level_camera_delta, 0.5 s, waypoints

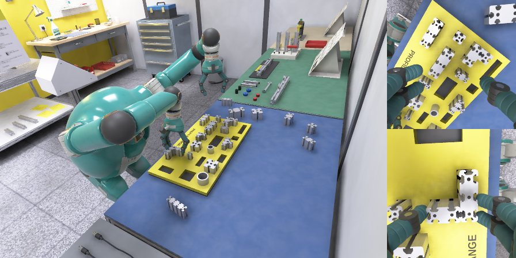R -139 599 784, -8 99 -10, -86 -1 50, 55, tips 0 -36 146, 12 36 146, -12 36 147. L 47 445 990, -1 100 0, 100 1 4, 67, tips 0 43 145, 12 -41 147, -12 -41 147. Base. Camera 655, -6 55 84, 99 11 0

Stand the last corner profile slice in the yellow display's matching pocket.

R500505500500500500485t500513497i500490499m500490499 L503501504500499500497t500497500i500503500m500503500 B500500500
